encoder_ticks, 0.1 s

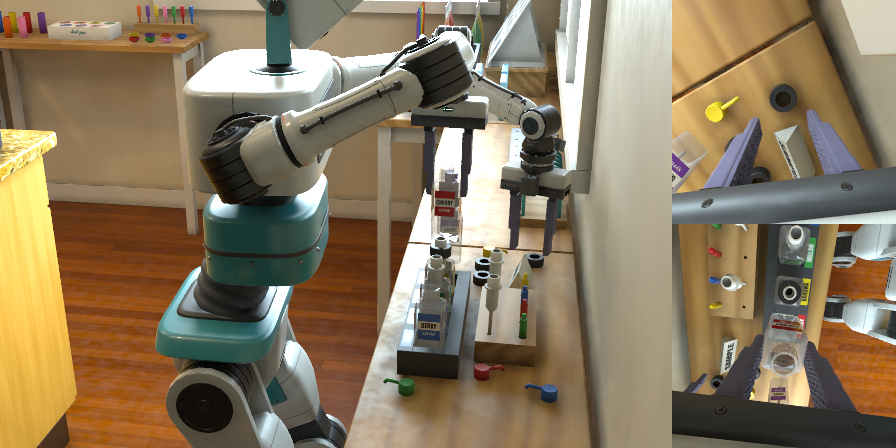R joints 115 -4 -95 88 -64 85 7, 349 98 236, 0 -1 -100, -99 13 0, 49. L joints 90 44 -103 84 92 -77 -74, 521 272 52, -1 0 -100, 91 -40 -1, 58. Torso joints 362. Base. Camera 350 -1473 815, -12 92 -38, 99 12 -2
3358,2002,963,3048,1316,3014,2124,49,3067,2551,875,3003,3089,1172,1202,58,362,0,0,2048

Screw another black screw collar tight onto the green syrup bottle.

3301,1971,915,3057,1258,2950,2127,44,3050,2555,877,2963,3082,1188,1235,58,362,0,0,2048
